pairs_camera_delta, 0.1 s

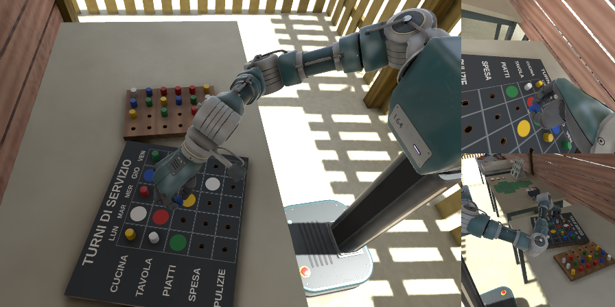R -118 103 661, -7 56 82, -83 42 -36, 13, tips 15 32 124, 24 60 126, 6 60 125, -10 43 56, -22 42 51. Base. Camera 715, 7 -56 -82

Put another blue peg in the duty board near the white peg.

position x=+5 y=+28 z=+11 rotation rx=+0.0 ry=-0.5 rz=-0.9 grip=-13 thumb thumb_x=+1 thumb_y=+7 thumb_z=-2 index index_x=-1 index_y=-4 index_z=-1 middle middle_x=+0 middle_y=-3 middle_z=-1 ring ring_x=+0 ring_y=+0 ring_z=+1 little little_x=+1 little_y=-1 little_z=+0 | base forward=+0 left=+0 turn_left=+0.0
